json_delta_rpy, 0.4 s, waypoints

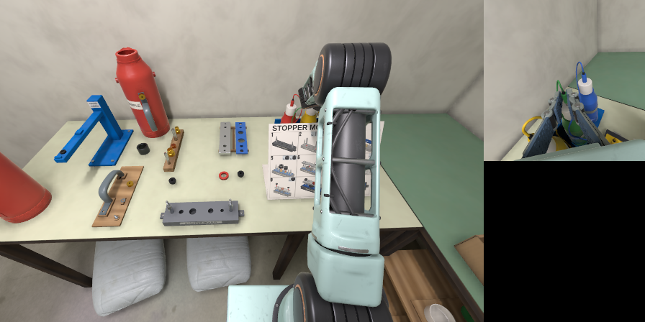R 783 -269 251, 66 -65 -39, -70 -71 -1, 13. Base. Head 0 47. Camera -2 136 693, 68 0 -73, 0 -100 0

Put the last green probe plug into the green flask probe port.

{"arm": {"position": {"x": 0.0, "y": 0.0, "z": -19.0}, "rotation": {"roll": 0.6, "pitch": 1.1, "yaw": 0.0}, "grip": 0.00}, "base": {"forward": 0.0, "left": -0.1, "turn_left": 0.0}}
